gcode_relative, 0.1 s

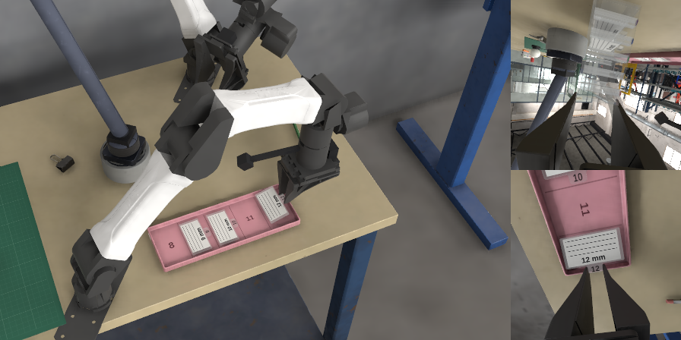R 337 -13 40, -4 -4 -100, -65 76 0, 19. L 135 129 115, -33 -88 -33, 94 -35 0, 50. Camera 480 -834 1127, -15 62 -77, 96 27 2

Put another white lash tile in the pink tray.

T1 G91 G1 X0.2 Y0.0 Z-2.2 A-0.3 B0.1 C-0.2 S15.9
T2 G91 G1 X0.0 Y0.0 Z0.0 A0.0 B0.0 C0.0 S46.2
